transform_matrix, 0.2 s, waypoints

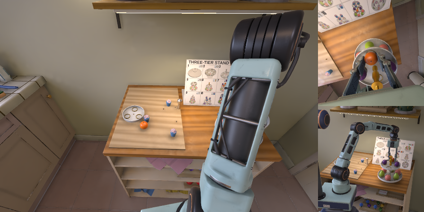R 433 -377 197, 0 0 -100, -24 -97 0, 42. Base. Camera 2 122 620, 73 -11 -67, -15 -99 0
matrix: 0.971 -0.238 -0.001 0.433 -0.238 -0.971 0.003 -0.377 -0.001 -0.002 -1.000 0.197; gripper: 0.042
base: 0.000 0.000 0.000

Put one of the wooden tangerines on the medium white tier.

matrix: 0.971 -0.238 0.001 0.433 -0.238 -0.971 0.001 -0.377 0.001 -0.002 -1.000 0.189; gripper: 0.033
